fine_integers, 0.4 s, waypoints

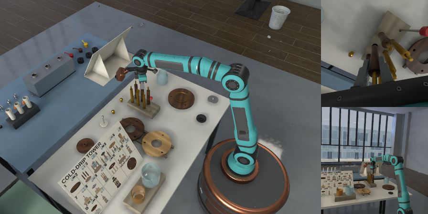R 806 121 181, 0 -1 -100, -71 70 -1, 21. Base. Camera 39 1045 1340, 37 -55 -75, -82 -58 2
80590,12118,18134,-12077,28989,-105,2097,0,0,0

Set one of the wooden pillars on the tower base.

76350,6344,23612,-16251,26874,-107,972,26,20,0
